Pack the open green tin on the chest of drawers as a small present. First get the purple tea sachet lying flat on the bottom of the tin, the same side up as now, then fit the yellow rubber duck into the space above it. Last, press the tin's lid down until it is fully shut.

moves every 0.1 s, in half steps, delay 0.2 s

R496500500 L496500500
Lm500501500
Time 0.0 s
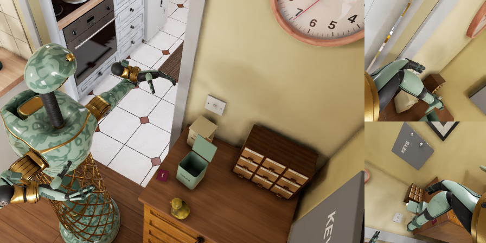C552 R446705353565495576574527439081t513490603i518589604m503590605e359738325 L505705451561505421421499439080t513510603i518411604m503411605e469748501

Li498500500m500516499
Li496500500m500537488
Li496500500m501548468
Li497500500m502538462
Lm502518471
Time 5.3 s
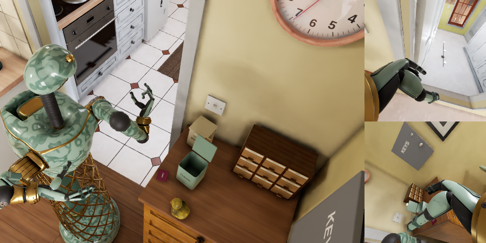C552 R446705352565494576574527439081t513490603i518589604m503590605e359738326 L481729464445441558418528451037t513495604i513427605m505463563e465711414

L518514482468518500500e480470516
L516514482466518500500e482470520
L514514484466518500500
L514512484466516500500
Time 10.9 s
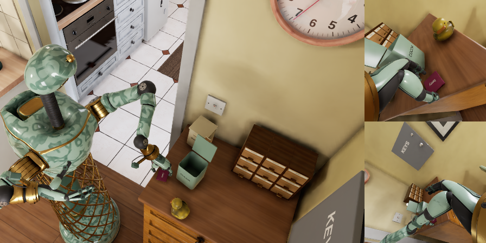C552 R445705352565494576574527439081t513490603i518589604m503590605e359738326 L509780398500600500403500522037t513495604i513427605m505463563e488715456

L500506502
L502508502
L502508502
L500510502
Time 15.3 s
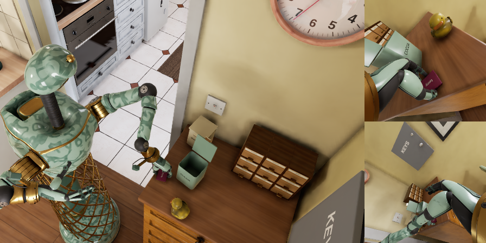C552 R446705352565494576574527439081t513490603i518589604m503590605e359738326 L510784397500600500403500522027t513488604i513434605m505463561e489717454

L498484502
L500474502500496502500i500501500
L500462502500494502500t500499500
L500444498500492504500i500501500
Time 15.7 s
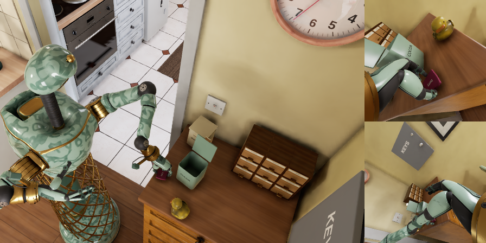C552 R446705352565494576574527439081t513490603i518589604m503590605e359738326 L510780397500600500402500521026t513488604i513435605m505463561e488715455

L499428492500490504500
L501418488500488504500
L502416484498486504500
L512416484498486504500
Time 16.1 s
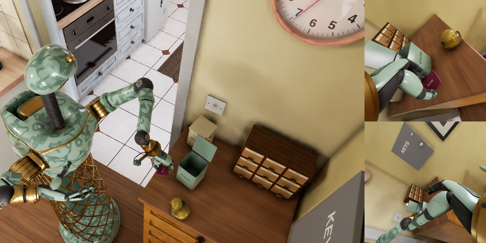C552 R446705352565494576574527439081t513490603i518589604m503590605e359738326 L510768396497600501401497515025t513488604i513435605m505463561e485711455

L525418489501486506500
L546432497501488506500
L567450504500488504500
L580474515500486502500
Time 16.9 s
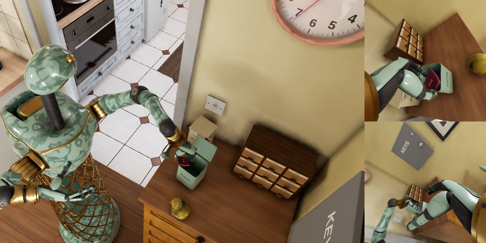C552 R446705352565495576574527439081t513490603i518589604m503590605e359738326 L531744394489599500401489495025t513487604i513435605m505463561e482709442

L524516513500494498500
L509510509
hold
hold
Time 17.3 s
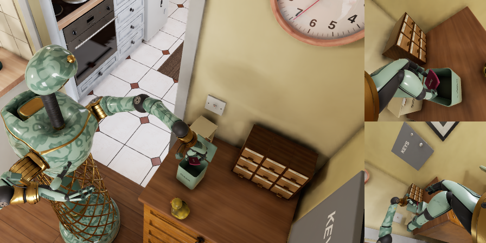C552 R446705352565494576574527439081t513490603i518589604m503590605e359738326 L539747397488599499401488490025t513487604i513435605m505463561e485714437

hold
hold
hold
hold
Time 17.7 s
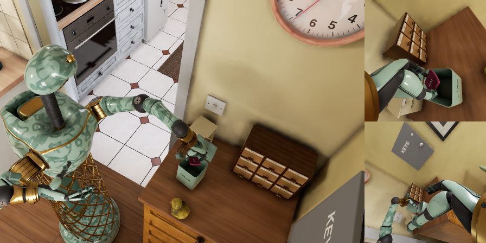C552 R445705352565494576574527439081t513490603i518589604m503590605e359738326 L540747397488599499401488490025t513487604i513435605m505463561e485715437

hold
hold
hold
hold
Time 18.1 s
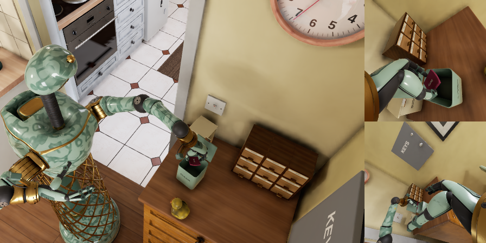C552 R446705352565494576574527439081t513490603i518589604m503590605e359738326 L540747397488599499401488490025t513487604i513435605m505463561e485715437

hold
hold
hold
hold
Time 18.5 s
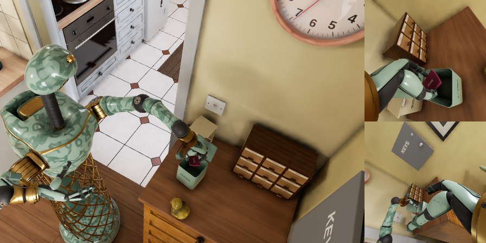C552 R446705352565494576574527439081t513490603i518589604m503590605e359738326 L540747397488599499401488490025t513487604i513435605m505463561e485715437

hold
hold
hold
hold
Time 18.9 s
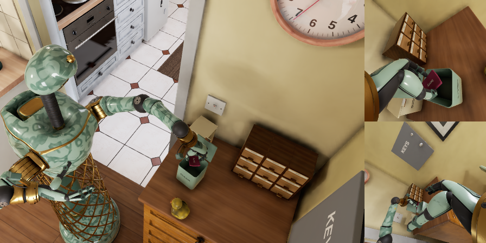C552 R446705352565494576574527439081t513490603i518589604m503590605e359738326 L540747397488599499401488490025t513487604i513435605m505463561e485715437

L497504506
L496516504
L495532505
L495550505
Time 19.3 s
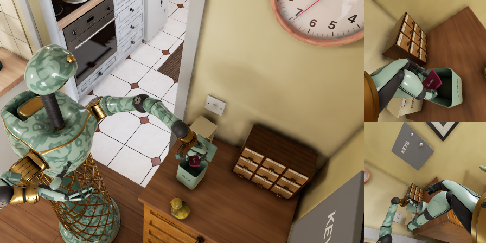C552 R445705352565494576574527439081t513490603i518589604m503590605e359738326 L540749397488599499401488490025t513487604i513435605m505463561e485715438

L497560506
L499564506
L498566504
L496566502
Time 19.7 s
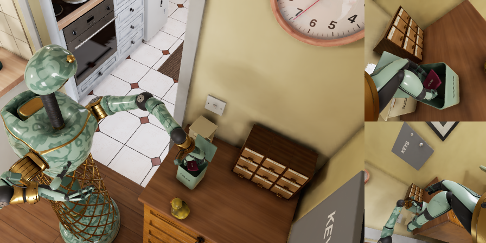C552 R446705352565495576574527439081t513490603i518589604m503590605e359738326 L539761397489599499401489490025t513487604i513435605m505463561e488717442

L498562504
L498552504
L496542504
L496534504
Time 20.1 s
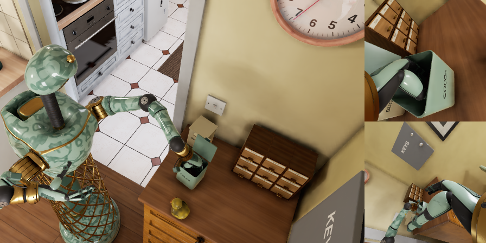C552 R446705352565494576574527439081t513490603i518589604m503590605e359738326 L539773397488599499401488490025t513487604i513435605m505463561e490721443

L496528504
L498516504t500501500i500499500m500500501
Lt500503500i500496500
Lt500505500i500494500
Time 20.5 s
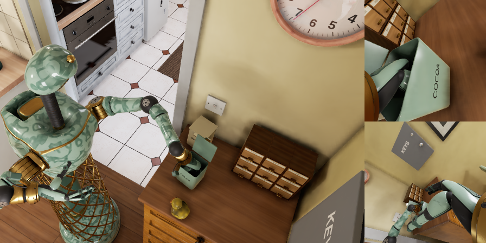C552 R446705352565494576574527439081t513490603i518589604m503590605e359738326 L539780397488599499401488490025t513487604i513435605m505463561e491723443

hold
hold
hold
hold
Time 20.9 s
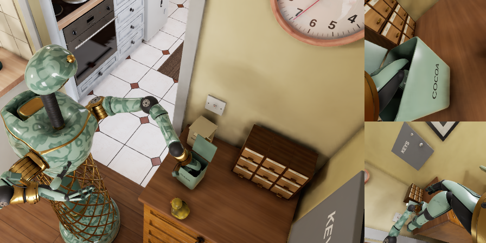C552 R446705352565494576574527439081t513490603i518589604m503590605e359738326 L539780397488599499401488490033t513492604i513430605m505463562e491724443

hold
hold
L496484504
L496464504
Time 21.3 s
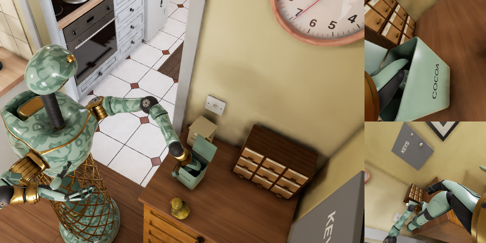C552 R446705352565494576574527439081t513490603i518589604m503590605e359738326 L539780397488599499401488490033t513492604i513430605m505463562e491724443

L498442504
L498426504
L496414502
L496410502
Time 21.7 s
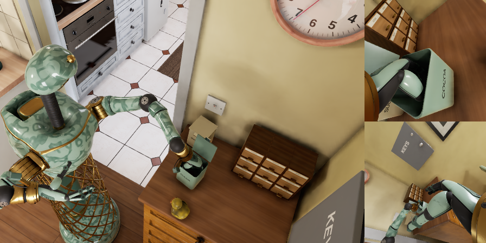C552 R446705352565494576574527439081t513490603i518589604m503590605e359738326 L539768397488599499401488490033t513492604i513430605m505463562e489720443

L498414504
L498422504
L496442502
L496462504
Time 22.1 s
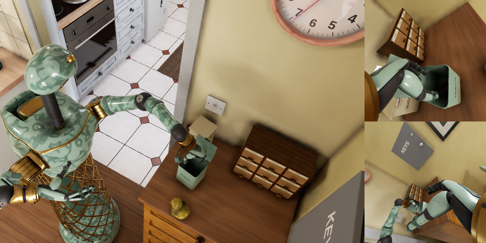C552 R445705352565494576574527439081t513490603i518589604m503590605e359738326 L539749397488599499401488490033t513492604i513430605m505463562e485715438

L496482504
hold
hold
hold
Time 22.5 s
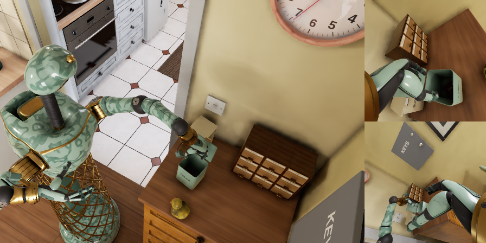C552 R446705352565494576574527439081t513490603i518589604m503590605e359738326 L539744397488599499401488490033t513492604i513429605m505463562e484714435

hold
L497502506
hold
L495502507
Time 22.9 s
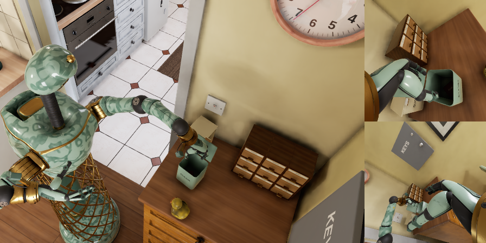C552 R446705352565494576574527439081t513490603i518589604m503590605e359738326 L539744397488599499401488490033t513492604i513430605m505463562e484714435

hold
hold
hold
L492504497496494498500t500504500i500496500
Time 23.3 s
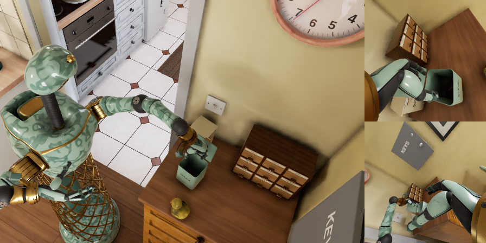C552 R446705352565494576574527439081t513490603i518589604m503590605e359738326 L539744397488599499401488490033t513492604i513429605m505463562e484714436

L484508488491488495500
L475512477487482491500
L470516469482476488500
L468520466480472488500
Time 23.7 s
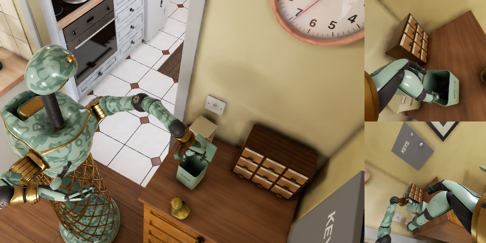C552 R446705352565494576574527439081t513490603i518589604m503590605e359738326 L537746393492599493402491483038t513495604i513426605m505463562e484712438

L465522462480472488500
L467524462480472486500
L469524461478470486500
L471526461478470486500
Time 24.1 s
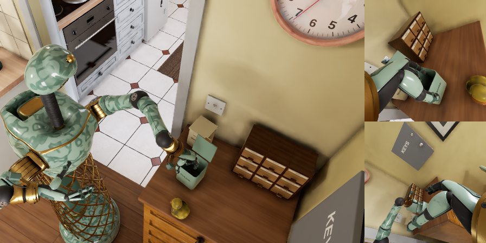C552 R445705352565494576574527439081t513490603i518589604m503590605e359738326 L531750385503598480406496466039t513496604i513426605m505463562e482711437

L471526459478470486500
L471528459480470486500
L471530461480472486500
L476530465480472486500
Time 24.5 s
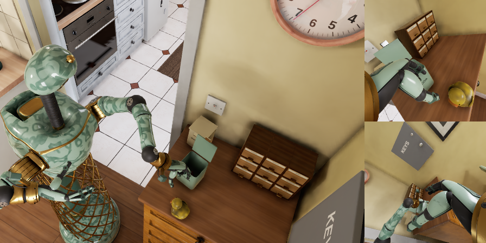C552 R446705352565494576574527439081t513490603i518589604m503590605e359738326 L525755375520593468416499446039t513496604i513426605m505463562e480711431

L480532468482476488500
L489536477489486493500
L498534486
L502520496
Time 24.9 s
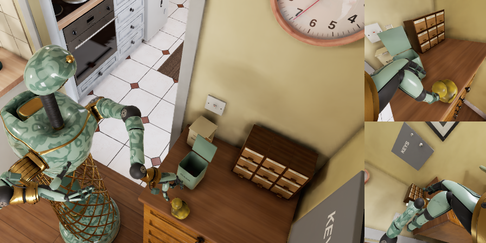C552 R445705352565494576574527439081t513490603i518589604m503590605e359738326 L521762366535586462427499431039t513496604i513426605m505463562e476714421

hold
hold
hold
hold
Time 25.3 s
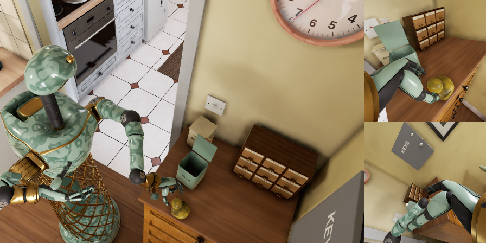C552 R446705352565495576574527439081t513490603i518589604m503590605e359738326 L521765364535585461428499431039t513496604i513426605m505463562e476717418

L498500504
L500500504
hold
hold
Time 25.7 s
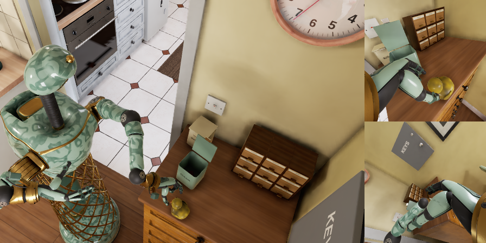C552 R445705352565494576574527439081t513490603i518589604m503590605e359738326 L521765364535585461428499431039t513496604i513426605m505463562e476717418

hold
L502508502t500498500i500502500
L504518500
L506524499
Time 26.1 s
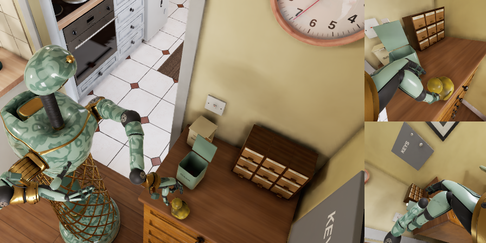C552 R446705352565494576574527439081t513490603i518589604m503590605e359738326 L522765364535585461428499431039t513496604i513426605m505463562e476717418

L506526497
L506524499
L504520502
L500510502
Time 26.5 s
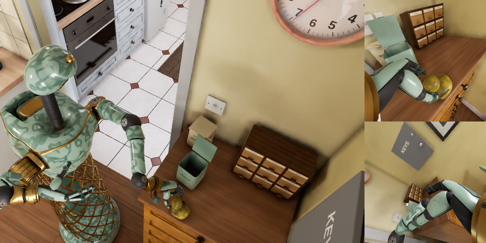C552 R446705352565494576574527439081t513490603i518589604m503590605e359738326 L523771363535585462428499431036t513494604i513427605m505463562e476721417

hold
hold
Lt500496500i500505500
Lt500488500i500513500
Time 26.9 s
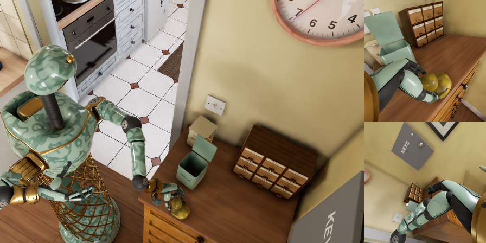C552 R445705352565494576574527439081t513490603i518589604m503590605e359738326 L524773362535585461428499431036t513494604i513427605m505463562e476722416

Lt500488500
Lt500497500i500503500
Lt500494499i500505499m500500499
Lt501489498i501511498m500500497
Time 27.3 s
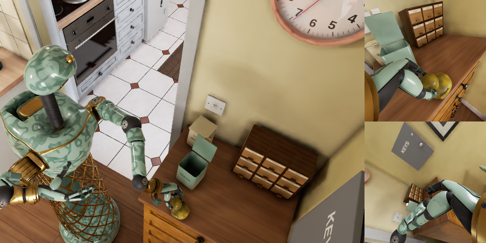C552 R445705352565494576574527439081t513490603i518589604m503590605e359738326 L524773362535585461428499431024t513486604i513436605m505463562e476722416

Lt501486498i501514498
Lt501485498i502515497m500500497
Li502515497m500500497
hold
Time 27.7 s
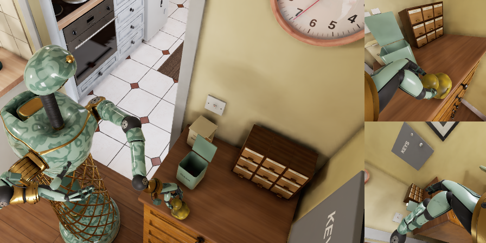C552 R445705352565494576574527439081t513490603i518589604m503590605e359738326 L524773362535585461428499431022t513485604i513437605m505463559e476722416

Li501515497m500500497
L498500504
L498488504
L499472506502502502500m500500498
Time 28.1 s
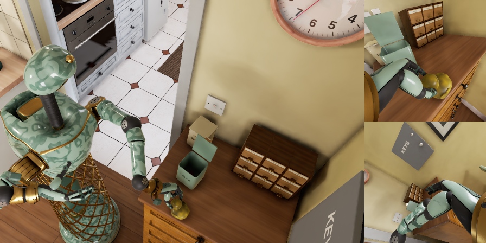C552 R445705352565494576574527439081t513490603i518589604m503590605e359738326 L524773362535585461428499431022t513485604i513438605m505463556e476722416

L499452512506508503500
L499432524511516505500
L497420543515520506500t501485497m500499498
L499416559519524506500
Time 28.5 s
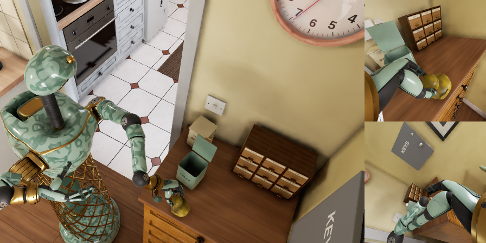C552 R446705352565494576574527439081t513490603i518589604m503590605e359738326 L524765363532587463425500434022t513485605i513438605m505463554e476720417

L506420568521524506500
L515428575521524506500
L528438579519524508500
L540450580519524508500
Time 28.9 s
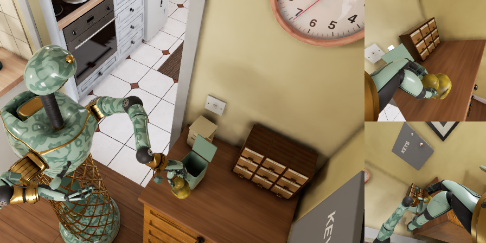C552 R445705352565494576574527439081t513490603i518589604m503590605e359738326 L524747376522593471414504448022t513485604i513438605m505462552e477709429

L547466577519524506500
L551480571519522506500
L541492554515516504500
L526504535510510503500
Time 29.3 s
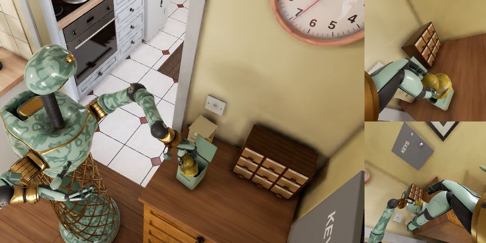C552 R446705352565494576574527439081t513490603i518589604m503590605e359738326 L535737394511598482406505468022t513485604i513438605m505462552e480707444

L510506519
hold
L496498502500500498500
L496500502
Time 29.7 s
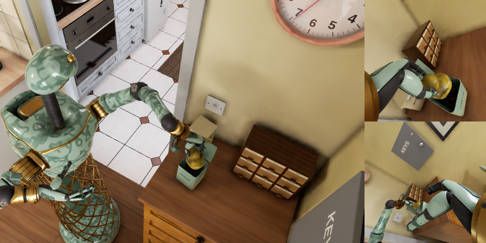C552 R446705352565494576574527439081t513490603i518589604m503590605e359738326 L538738399509599487404505472022t513485604i513438605m505462552e482708446

hold
hold
L500516504498502500500
L500534504496502500500
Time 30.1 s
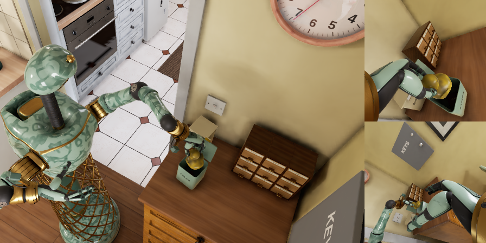C552 R445705352565494576574527439081t513490603i518589604m503590605e359738326 L538738398510599487404506472022t513485604i513438605m505462552e482708446

L500548504
L498558504
L498562504t500485497
L498562504
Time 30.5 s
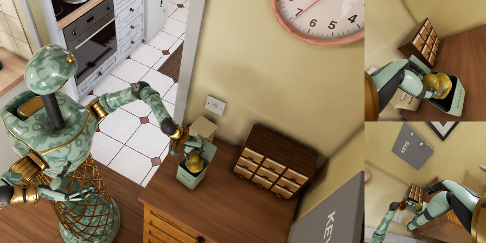C552 R446705352565495576574527439081t513490603i518589604m503590605e359738326 L539748398509598485404505473022t513485604i513438605m505462552e484710449

L498560504
L496554504
L496542504
L498532504
